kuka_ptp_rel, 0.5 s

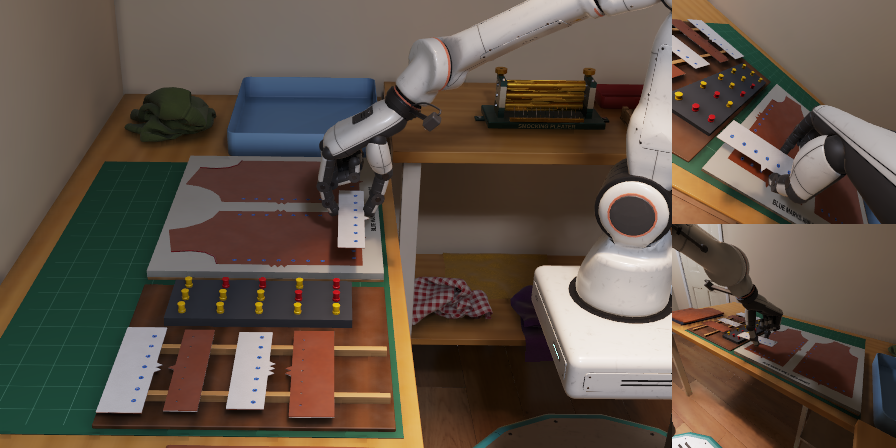R joints 25 -10 132 23 30 -57, 512 -135 90, 2 -5 -100, 100 0 2, 24, tips 21 35 177, 21 96 178, 9 64 89, -14 61 80, -31 59 73. Torso joints 347. Base. Camera 547 1293 785, -1 -89 -46, -100 0 1

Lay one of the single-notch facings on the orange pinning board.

PTP_REL {A1 5.51, A2 6.00, A3 -0.75, A4 12.62, A5 -2.08, A6 -16.27}
GRIP(8.2)
